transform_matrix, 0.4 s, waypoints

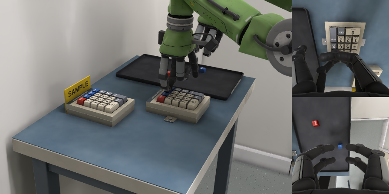R 438 -215 64, 15 0 -99, -1 -100 0, 24, tips 18 -20 131, 18 20 131, -18 20 130, -18 -20 131. L 430 26 52, 1 -1 -100, 1 100 0, 44, tips 18 -30 102, 18 -90 138, -18 -6 146, -18 7 146. Base. Camera 126 841 452, 38 -81 -44, -90 -44 2
right matrix: 0.988 -0.007 0.152 0.438 -0.007 -1.000 0.001 -0.215 0.152 -0.002 -0.988 0.064; gripper: 0.024; thumb: 0.018 -0.020 0.131; index: 0.018 0.020 0.131; middle: -0.018 0.020 0.130; ring: -0.018 -0.020 0.131
left matrix: -1.000 0.008 0.005 0.430 0.008 1.000 -0.005 0.026 -0.005 -0.005 -1.000 0.052; gripper: 0.044; thumb: 0.018 -0.030 0.102; index: 0.018 -0.090 0.138; middle: -0.018 -0.006 0.146; ring: -0.018 0.007 0.146
base: 0.000 0.000 0.000

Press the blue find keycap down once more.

right matrix: 0.989 -0.007 0.145 0.443 -0.007 -1.000 0.002 -0.215 0.145 -0.003 -0.989 0.062; ring: -0.018 -0.021 0.131
left matrix: -0.999 0.009 -0.031 0.432 0.009 1.000 0.001 0.011 0.031 0.001 -1.000 0.063; thumb: 0.018 -0.030 0.104; middle: -0.018 -0.004 0.147; ring: -0.018 0.004 0.147
base: 0.001 0.000 0.000
